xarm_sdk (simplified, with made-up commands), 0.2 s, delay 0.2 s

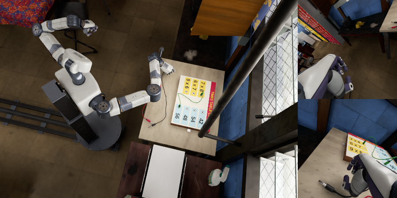R 698 -166 70, 23 2 -97, 42 -91 8, 7, tips 18 31 107, 18 63 108, 6 43 74, -10 40 66, -21 39 60. L 349 350 292, 0 0 -100, -99 -10 0, 7, tips 17 -31 106, 18 -63 108, 6 -43 74, -10 -41 66, -22 -39 60. Base. Camera -61 -777 1682, 27 29 -92, 78 -63 3
right.set_servo_cartesian([697.9, -166.0, 69.6, 175.3, -12.3, 25.7])
right.set_gripper_position(61)
right.move_thumb(17.5, 31.2, 106.7)
right.move_index(18.1, 63.0, 107.6)
right.move_middle(6.1, 43.2, 74.2)
right.move_ring(-9.7, 39.9, 65.7)
right.move_little(-21.3, 38.9, 59.7)
left.set_servo_cartesian([348.6, 350.0, 291.7, -180.0, -0.1, -84.0])
left.set_gripper_position(62)
left.move_thumb(17.2, -31.3, 106.1)
left.move_index(17.6, -63.1, 108.3)
left.move_middle(6.1, -43.5, 73.8)
left.move_ring(-9.7, -40.5, 66.1)
left.move_little(-21.6, -38.8, 59.5)
base.move(0.0, 0.0, 0.0)

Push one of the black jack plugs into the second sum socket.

right.set_servo_cartesian([687.8, -131.0, 27.7, 179.2, -18.4, 20.3])
right.move_thumb(17.5, 30.9, 105.9)
right.move_index(18.0, 62.3, 107.7)
right.move_middle(6.0, 43.6, 73.9)
right.move_ring(-9.7, 39.8, 65.7)
right.move_little(-20.7, 39.0, 59.1)
left.set_servo_cartesian([348.8, 350.0, 291.7, -180.0, -0.1, -84.1])
left.move_thumb(17.2, -31.2, 106.1)
left.move_index(17.5, -62.6, 108.2)
left.move_middle(6.0, -43.7, 74.1)
left.move_little(-21.4, -38.8, 59.5)
